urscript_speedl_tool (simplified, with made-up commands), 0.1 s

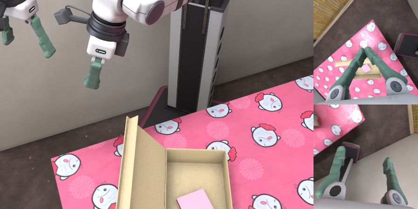R -293 509 621, 0 100 0, -92 0 39, 100. L -132 504 500, -32 94 -12, 0 12 99, 0. Camera 841, 0 76 65, 100 0 0

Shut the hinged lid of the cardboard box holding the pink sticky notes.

right: speedl(in_tool([0.002, -0.002, 0.096, 0.00, 0.00, 0.00]), a=5)
right: rq_move(0)
left: speedl(in_tool([-0.030, 0.015, 0.090, 0.00, 0.00, 0.00]), a=5)
left: rq_move(255)
